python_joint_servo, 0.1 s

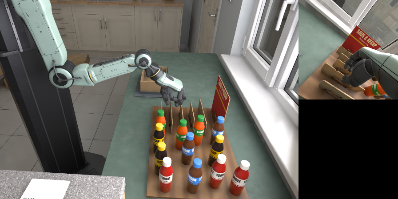R joints -50 2 105 -4 -67 6, 417 405 892, 4 4 -100, 72 69 5, 22, tips 20 35 149, 31 76 150, 8 77 150, -13 48 79. Torso joints 743. Base. Camera 944 -266 1467, -59 58 -55, 70 72 1
arm.servo_j([-0.867, 0.038, 1.827, -0.074, -1.170, 0.110])
arm.gripper.move(0.022)
arm.move_thumb(0.020, 0.035, 0.149)
arm.move_index(0.031, 0.076, 0.150)
arm.move_middle(0.008, 0.077, 0.150)
arm.move_ring(-0.013, 0.048, 0.079)
torso.move(0.743)
base.move(0.000, 0.000, 0.000)

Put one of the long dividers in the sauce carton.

arm.servo_j([-0.867, 0.038, 1.826, -0.076, -1.169, 0.111])
arm.move_thumb(0.020, 0.037, 0.149)
arm.move_index(0.031, 0.075, 0.150)
arm.move_middle(0.008, 0.076, 0.150)
